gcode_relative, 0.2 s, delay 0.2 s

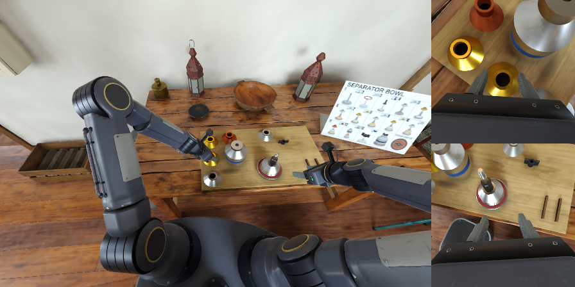R 383 -299 163, 45 25 -86, 48 -88 0, 60. L 488 84 50, 35 -38 -86, -73 -68 0, 61. Base. Camera 46 9 754, 59 7 -81, 12 -99 0

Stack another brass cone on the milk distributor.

T2 G91 G1 X0.0 Y0.0 Z0.0 A0.0 B0.0 C0.0 S26.8
